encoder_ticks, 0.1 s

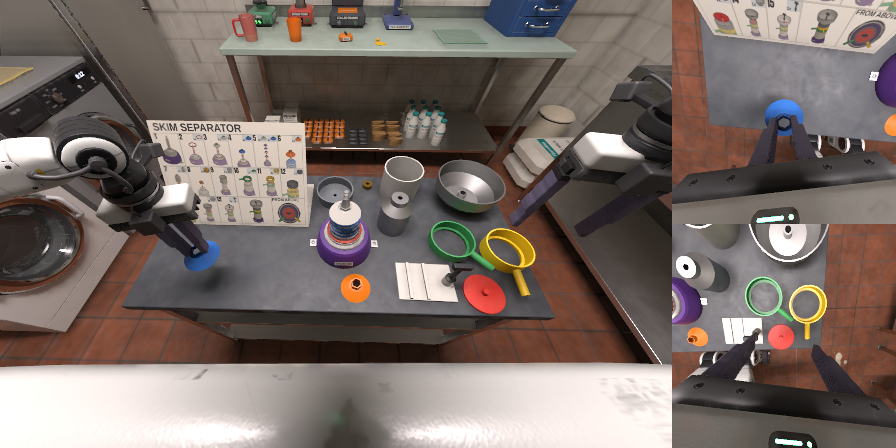R joints 113 79 -105 112 -84 95 -136, 386 -400 249, 0 0 -100, -21 -98 0, 104. L joints 84 69 -92 118 -96 85 -118, 389 311 153, 0 1 -100, 22 -98 -1, 24. Torso joints 349. Base. Camera 143 0 587, 58 0 -81, 0 -100 0
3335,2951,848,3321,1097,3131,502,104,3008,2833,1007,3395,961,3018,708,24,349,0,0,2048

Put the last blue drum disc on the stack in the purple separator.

3334,2951,848,3320,1098,3131,501,104,3042,2748,1026,3379,998,3055,752,19,349,0,0,2048
